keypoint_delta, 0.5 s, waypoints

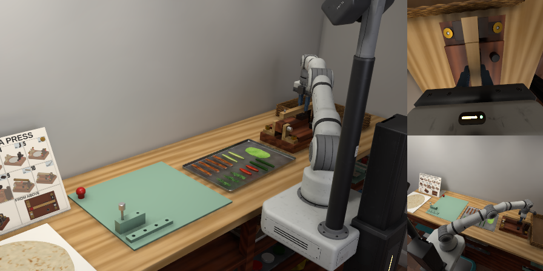R 509 731 2075, 0 100 0, 68 0 -74, 24. Base. Camera 890, 2 40 92, 100 -4 0

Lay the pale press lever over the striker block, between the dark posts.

R500505500516500483484500518 B500500500
